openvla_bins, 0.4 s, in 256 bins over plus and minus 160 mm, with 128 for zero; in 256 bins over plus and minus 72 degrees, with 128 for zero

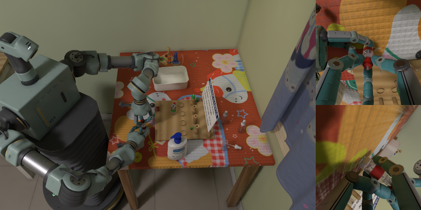R -76 128 1296, 30 -40 87, 8 -90 -44, 30, tips 0 29 103, 20 9 153, -18 6 151. L -75 76 1253, 3 64 77, -43 -69 59, 15, tips 0 15 146, 15 -8 146, -12 -8 146. Base. Camera 1102, -3 -64 -77

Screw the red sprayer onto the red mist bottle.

128 128 128 128 128 128 26 128 128 128 128 128 128 128 128 128 128 132 133 128 128 128 1 128 128 128 128 128 128 128 129 129 128 128 128
